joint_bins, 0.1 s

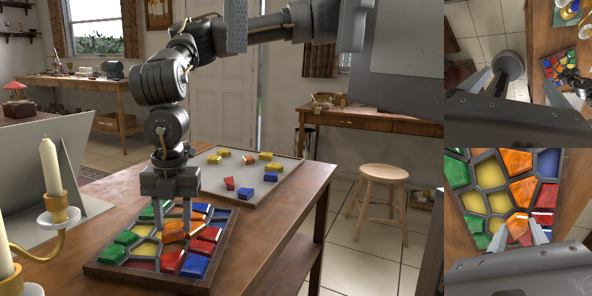R joints 81 20 -105 94 -72 -9 89, 502 -153 71, -1 0 -100, -96 27 1, 46. L joints 147 19 -124 125 -49 37 -137, 401 149 418, 0 0 -100, 49 -87 0, 110. Torso joints 787. Base. Camera 506 419 406, -17 -94 -29, -98 18 0

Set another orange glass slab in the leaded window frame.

128 128 128 128 128 128 129 83 128 128 128 128 128 128 128 255 128 128 128 128
